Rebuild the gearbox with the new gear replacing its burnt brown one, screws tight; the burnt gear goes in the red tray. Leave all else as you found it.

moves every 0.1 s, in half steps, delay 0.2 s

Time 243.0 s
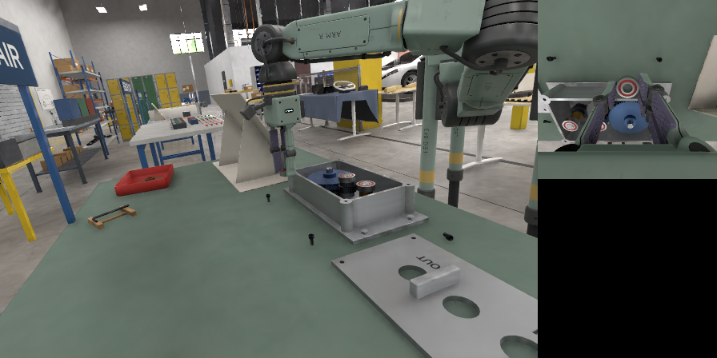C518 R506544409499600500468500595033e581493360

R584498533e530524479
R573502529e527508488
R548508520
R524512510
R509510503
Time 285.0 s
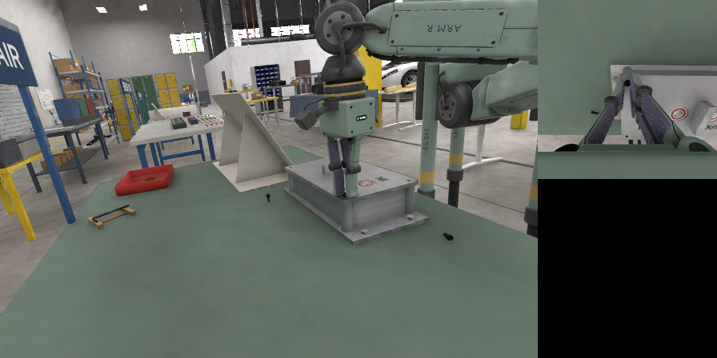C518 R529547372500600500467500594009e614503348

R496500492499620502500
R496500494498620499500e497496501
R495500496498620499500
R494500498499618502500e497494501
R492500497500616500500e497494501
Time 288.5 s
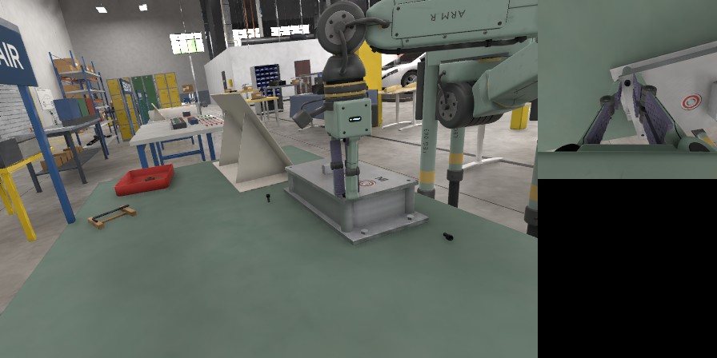C518 R529547372500600500482500598018e617494351

R496500505500382500500e492506497
R495500503500382500500e494500500
R495500503500380500500e490506499
R493500502502382501500e491500501
R494500500502382501500e492504499
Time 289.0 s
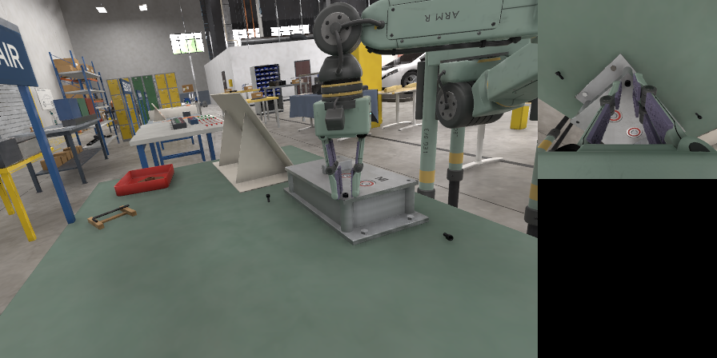C518 R528547373500600499404500527018e615494351

R494500498500382500500e495494503
R494500498500390500482
R496500499500432500500
hold
R501500498
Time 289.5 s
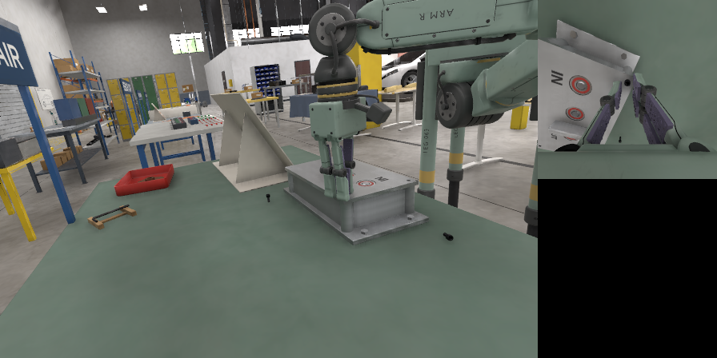C518 R526547373500600500425500434018e614492352

hold
R500500500500500500500
R500500500500508500500
R504500501500546500500e499522491
R506500502500586500500
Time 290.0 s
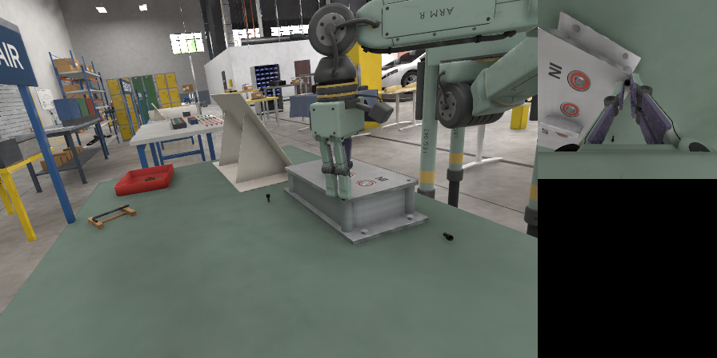C518 R526547373500600500431500427009e614491352

R506500502500604500500
R506500500500610500500
R507498498500608500500
R507498498500610500500e496540488
R506498496500606500500e500520494
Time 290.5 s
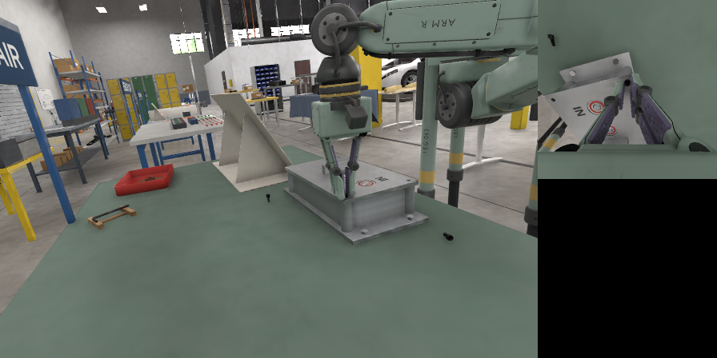C518 R527547374500600500400500504009e614499349

R504498495500606500500e504502499
R504498495498608499500e504502499
R503498492497608501500e506492502
R503498492499610502500e504500499
R500498494500608500500e504494501
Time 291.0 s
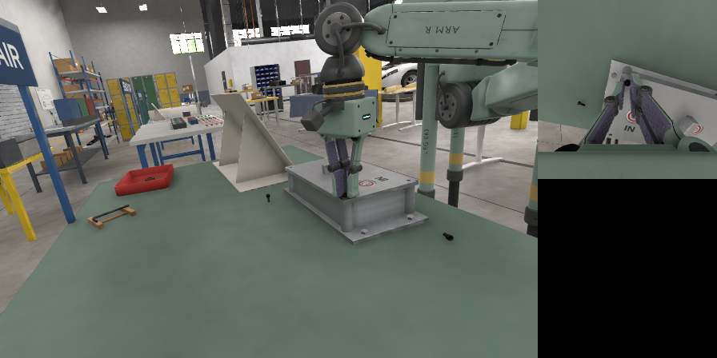C518 R529547373500600500452500588009e614504348

R498498493500606500500e499494502
R498498493499608502500e499496502
R496498494499612502500e502496501
R496498494499608502500
R495498496500608500500e496498501
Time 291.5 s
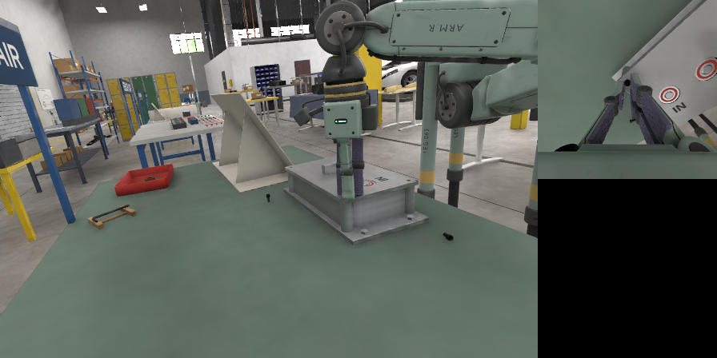C518 R529547371500600500541499591009e614503348

R492498497500610500500e496498501
R494498500499608502500e492506499
R494498500499608502500e497496501
R493498502499610502500
R495498503500608500500e495492503
